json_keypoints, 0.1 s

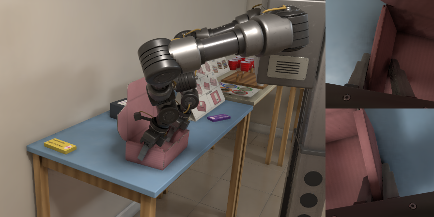R 441 -30 20, 37 -9 -93, -24 -97 0, 10. L 494 181 36, 39 -10 -91, -22 -97 2, 33. Base. Camera 203 1336 629, 18 -93 -33, -98 -21 5
{"right": {"points": [396.9, -19.4, 130.8, 444.4, -16.1, 19.6, 437.3, -44.9, 19.7]}, "left": {"points": [446.6, 193.7, 145.7, 487.9, 155.4, 36.5, 499.7, 207.0, 35.6]}, "base": [0.0, 0.0, 0.000]}

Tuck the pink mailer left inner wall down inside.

{"right": {"points": [394.8, -18.6, 123.4, 445.6, -15.8, 13.7, 438.9, -43.8, 13.7]}, "left": {"points": [448.3, 193.1, 135.5, 491.1, 159.8, 25.9, 501.0, 205.6, 25.9]}, "base": [-0.1, 0.0, 0.000]}
